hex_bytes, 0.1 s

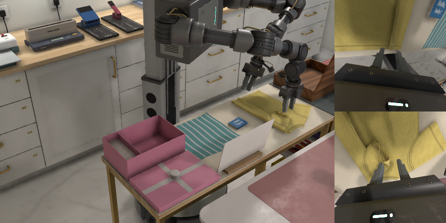R 555 1002 1602, 0 100 0, 82 0 57, 36. L 385 983 1766, -34 91 -24, -76 -42 -51, 32. Base. Camera 1053, 0 54 84, 100 1 0

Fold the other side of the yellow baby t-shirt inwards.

7DC81179D7FE7F9815AB28197FF7BD86A7FD819B45800800800
